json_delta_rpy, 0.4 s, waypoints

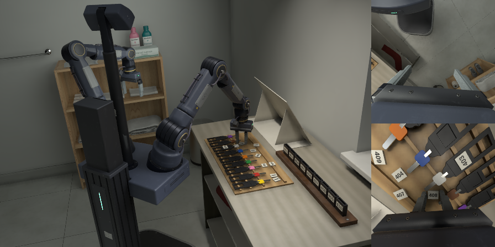R 501 -321 25, 0 0 -100, -18 98 0, 33. L 357 266 272, 0 0 -100, 0 100 0, 110. Base. Camera -1050 -1055 955, 74 52 -43, 54 -84 -8

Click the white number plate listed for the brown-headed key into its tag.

{"right": {"position": {"x": 0.6, "y": -0.5, "z": -1.7}, "rotation": {"roll": -0.4, "pitch": 0.0, "yaw": 0.0}, "grip": 0.00}, "left": {"position": {"x": -0.2, "y": 0.0, "z": 0.1}, "rotation": {"roll": 0.0, "pitch": -0.1, "yaw": 0.0}}, "base": {"forward": -0.1, "left": -0.1, "turn_left": 0.0}}
